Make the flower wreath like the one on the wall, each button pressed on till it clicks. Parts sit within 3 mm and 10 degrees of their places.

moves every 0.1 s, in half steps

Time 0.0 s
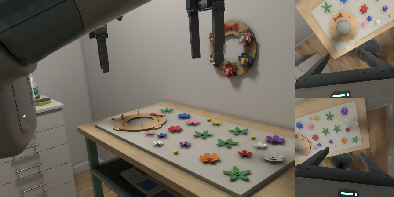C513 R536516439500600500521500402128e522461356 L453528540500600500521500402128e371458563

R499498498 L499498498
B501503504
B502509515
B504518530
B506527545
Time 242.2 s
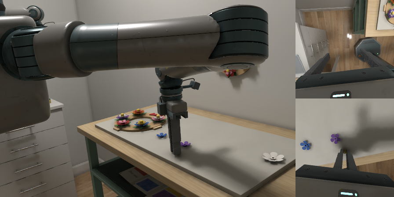C513 R512588457500600500524500403013e536500378 L371528595500600500566500425128e288459577

R489436515
R477418533e512460535
R459426565e525458583
R441448591e533462625
R428474612e535474661
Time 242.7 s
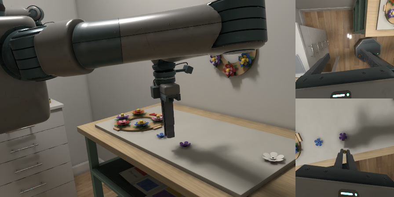C513 R508576465500600500524500403013e539493387 L371528595500600500566500425128e288459577

R421488622e528484676
R418496626e516488682
R418498626
R418498626
R420498626
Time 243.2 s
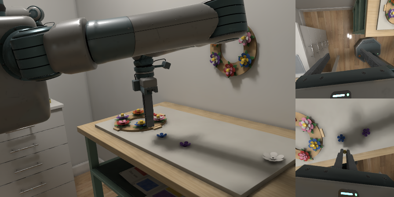C513 R492575489500600499524499403013e542491423 L371528595500600500566500425128e288459577

R418500626
R418500626e461504662
R418498626e453502655
R420498624e444502648
R422502618e442506635
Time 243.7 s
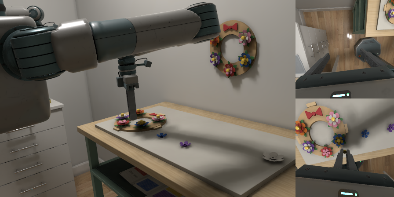C513 R476575514500600499524499403013e534491455 L371528595500600500566500425128e288459577

R429506610e440512622
R443516585e451516592
R462522557
R481520530
hold
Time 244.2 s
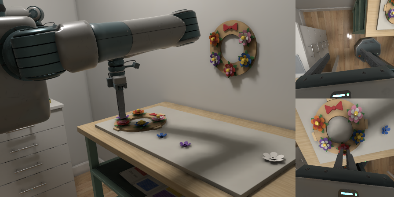C513 R466578531500600499524499403013e525494472 L371528596500600500566500425128e288459577

hold
hold
hold
R499502498
R501504498
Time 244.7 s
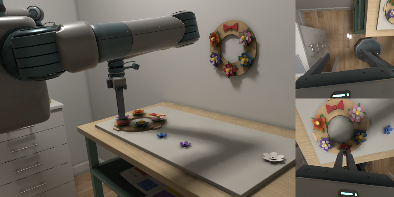C513 R465579531500600500524500403013e525494473 L371528595500600500566500425128e288459577

R501508498
R501510498
R499512498
R499510498
R499508498
